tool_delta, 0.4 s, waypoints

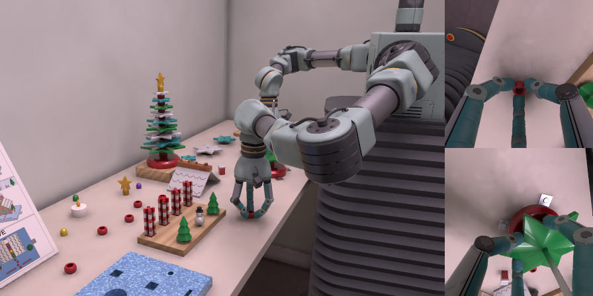R 163 394 1216, 2 99 -17, 7 -17 -98, 47, tips 0 0 143, 41 22 147, -42 21 147. L 77 433 843, 0 100 0, -85 0 -53, 17, tips 0 18 146, 14 -7 147, -14 -8 147. Base. Camera 455, 0 30 95, 100 -1 0

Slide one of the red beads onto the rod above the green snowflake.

R500500482500500500510t500494500i505503500m496502500 L469466413500500494485t500492496i489505495m511507494 B500500500
